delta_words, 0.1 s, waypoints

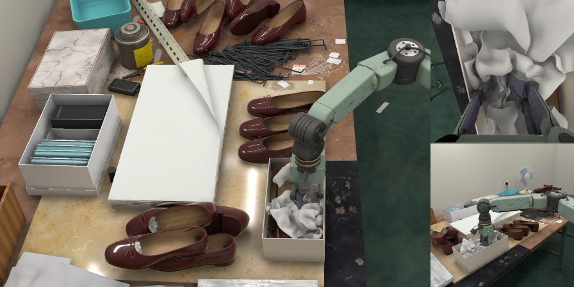R 110 1413 1253, 0 100 -5, -98 1 21, 41. Camera 1465, -6 68 73, 100 9 0

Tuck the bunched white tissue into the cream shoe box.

R left 4 up 13 away 1 tipleft 1 open 8
